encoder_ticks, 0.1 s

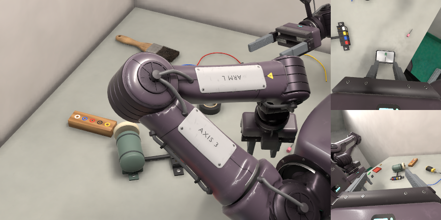R joints -15 57 37 123 -59 48 -100, 399 -212 1029, 23 97 -7, 91 -24 -35, 110. L joints 125 17 -89 138 -68 18 -10, 262 -21 918, 15 -16 -97, -74 -67 0, 40. Torso joints 586. Base. Camera -164 739 1785, 52 -54 -66, -72 -69 0
1875,2697,2469,3452,1373,2597,908,110,3475,2245,1041,3621,1273,2253,1931,40,586,0,0,2048

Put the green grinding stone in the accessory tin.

done
